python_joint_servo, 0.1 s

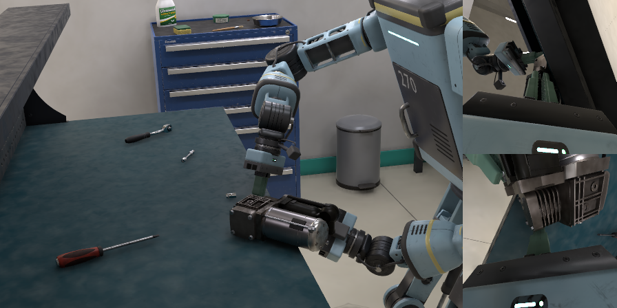R joints 85 32 -93 106 -129 60 -55, 473 -55 37, 30 29 -91, 62 66 42, 0. L joints 7 4 -37 78 13 47 24, 380 -2 7, 83 -40 38, 55 57 -61, 9. Torso joints 467. Base. Camera 712 1391 697, -12 -93 -34, -99 14 -5
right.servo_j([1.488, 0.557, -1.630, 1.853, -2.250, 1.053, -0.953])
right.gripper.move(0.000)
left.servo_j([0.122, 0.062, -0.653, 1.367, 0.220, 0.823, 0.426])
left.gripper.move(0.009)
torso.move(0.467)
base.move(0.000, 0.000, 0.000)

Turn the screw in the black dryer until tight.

right.servo_j([1.488, 0.556, -1.631, 1.854, -2.252, 1.054, -0.951])
left.servo_j([0.079, 0.008, -0.558, 1.377, 0.068, 0.791, 0.062])
left.gripper.move(0.000)
